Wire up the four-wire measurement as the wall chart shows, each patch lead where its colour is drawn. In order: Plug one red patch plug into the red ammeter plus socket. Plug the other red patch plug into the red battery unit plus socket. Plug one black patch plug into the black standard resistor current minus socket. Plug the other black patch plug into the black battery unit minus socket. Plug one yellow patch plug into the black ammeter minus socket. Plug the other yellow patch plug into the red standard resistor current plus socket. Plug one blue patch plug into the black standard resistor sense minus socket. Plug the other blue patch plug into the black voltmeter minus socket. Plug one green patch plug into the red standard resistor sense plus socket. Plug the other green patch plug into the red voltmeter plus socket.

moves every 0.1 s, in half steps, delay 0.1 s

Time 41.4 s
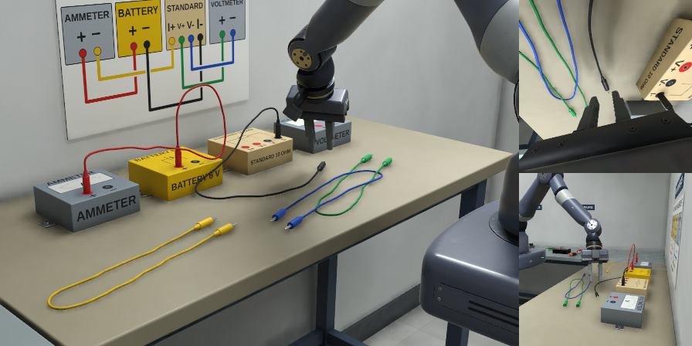C519 R533603589514591540405500532027e557489515

R503540507
R502530501
R503522499
R503514499
R501508498
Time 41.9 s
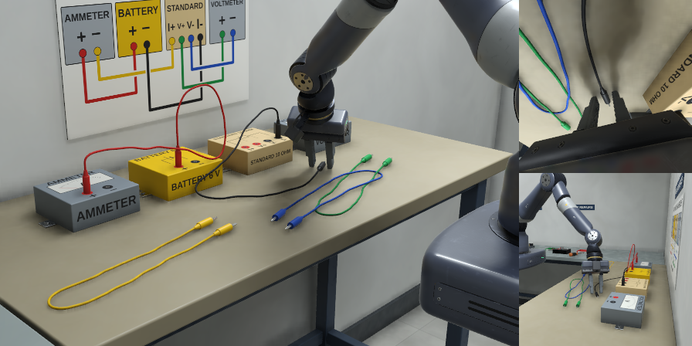C519 R534613592513591540405501530027e555496520

hold
hold
R501502498500500500473
hold
hold
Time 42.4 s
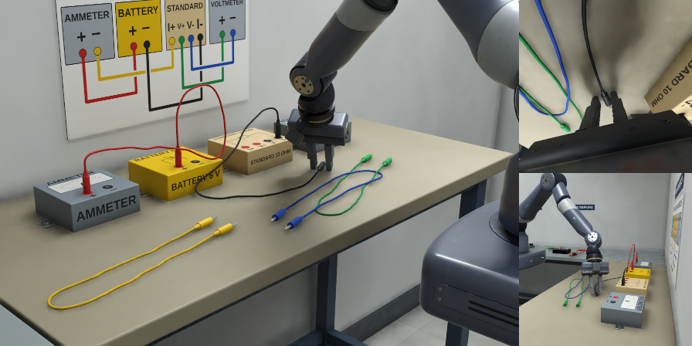C519 R534614592513591540405500530017e555497520

hold
hold
hold
R501490498496502502500
R501466498492508504500
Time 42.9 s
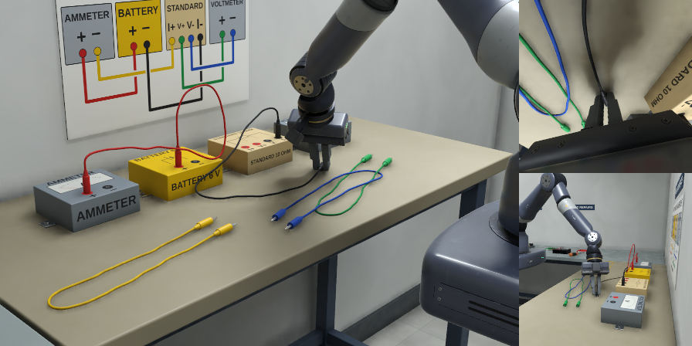C519 R534614592513591540405501531010e555497520

R498438496484518506500
R491420485473528511500
R482416473465534517500
R476426467461538522500
R471436464462538525500
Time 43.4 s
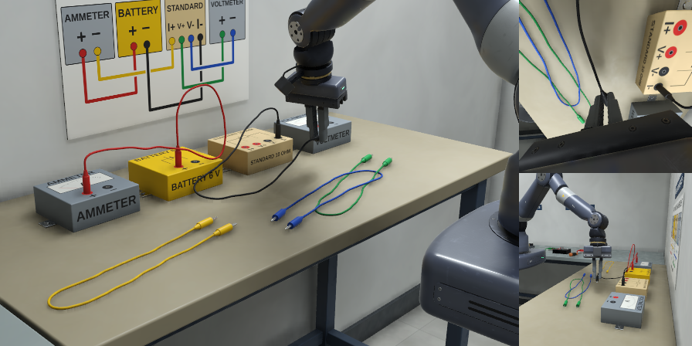C519 R531596588509598515415500552010e559490518

R468446462465538527500
R464456460467540531500
R462464456469542532500
R457470452472542535500
R453476452476540537500
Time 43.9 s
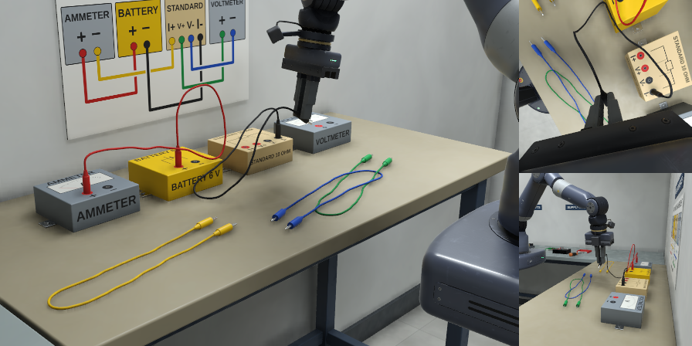C519 R520583577481597486440500580010e564487518

R453482452479540536500
R449486450483542537500
R446488448486542539500
R446490448488540540500
R445492452491540539500
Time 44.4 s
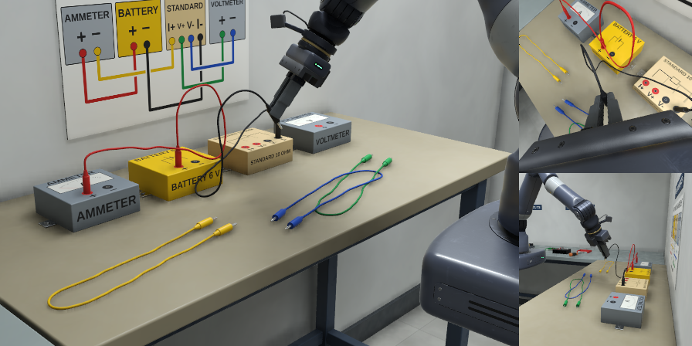C519 R506579564443581486476500597010e568480513

R445494456496540538500
R446496462499540538500
R448498470500538536500
R450500481502538533500
R454506496504536527500
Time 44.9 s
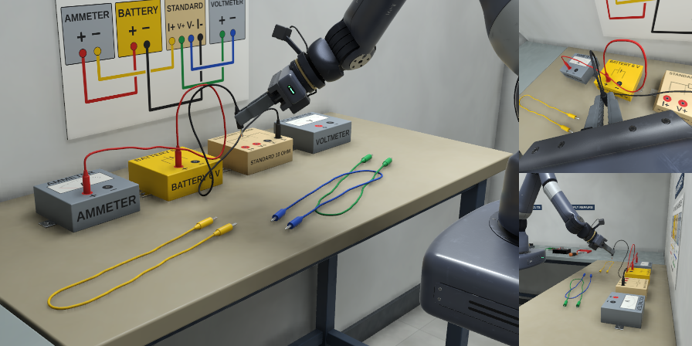C519 R491579554418556510513500599010e565476506

R460508507505530522500
R469508511503524517500
R482504510503516509500
R492500504502508504500
R499498502
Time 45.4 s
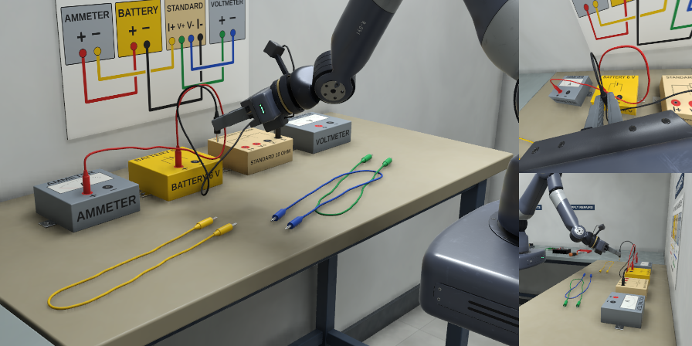C519 R482581555415543531534500594010e556480506

hold
hold
hold
hold
R486498514499500502500
